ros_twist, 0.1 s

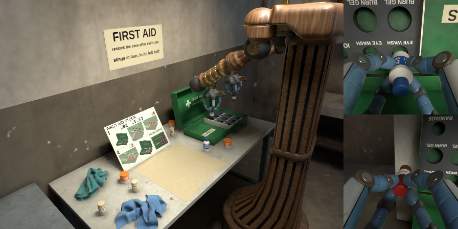R 458 -440 1019, -3 -21 -98, 78 61 -15, 18, tips 0 -18 178, 19 0 178, 0 20 178, -19 0 178. L 556 -219 927, -1 1 -100, -62 79 1, 33, tips 0 27 178, 26 0 179, 0 -26 179, -27 0 178. Base. Camera -278 1429 1678, 56 -73 -40, -81 -59 -5

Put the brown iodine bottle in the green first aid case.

right_twist: {linear: {x: 0.000, y: 0.000, z: 0.000}, angular: {x: 0.00, y: 0.00, z: 0.00}}
right_gripper: {position: 0.003}
right_thumb: {thumb_x: 0.000, thumb_y: 0.000, thumb_z: 0.000}
right_index: {index_x: 0.000, index_y: 0.000, index_z: 0.000}
right_middle: {middle_x: 0.000, middle_y: 0.000, middle_z: 0.000}
right_ring: {ring_x: 0.000, ring_y: 0.000, ring_z: 0.000}
left_twist: {linear: {x: 0.007, y: -0.004, z: -0.070}, angular: {x: 0.00, y: 0.00, z: 0.00}}
left_gripper: {position: 0.019}
left_thumb: {thumb_x: 0.000, thumb_y: 0.000, thumb_z: 0.000}
left_index: {index_x: 0.000, index_y: 0.000, index_z: 0.000}
left_middle: {middle_x: 0.000, middle_y: 0.000, middle_z: 0.000}
left_ring: {ring_x: 0.000, ring_y: 0.000, ring_z: 0.000}
cmd_vel: {linear: {x: 0.000, y: 0.000}, angular: {z: 0.00}}
